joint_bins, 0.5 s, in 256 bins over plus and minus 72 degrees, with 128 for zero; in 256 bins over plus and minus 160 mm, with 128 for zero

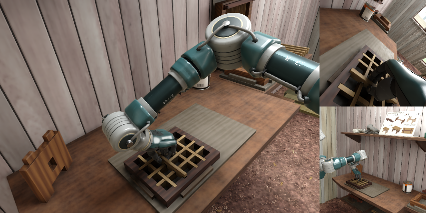R joints 103 22 -123 93 -88 102 -16, 511 -149 50, -4 -7 -100, -15 -99 7, 5, tips 15 37 125, 24 57 125, 6 57 126, -10 43 56, -22 42 51. Torso joints 555. Base. Camera 203 200 544, 54 -64 -55, -80 -60 -9

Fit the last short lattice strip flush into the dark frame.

127 128 128 127 128 127 128 1 128 128 128 128 128 128 128 128 128 128 128 128 128 128 128 128 128 128 128
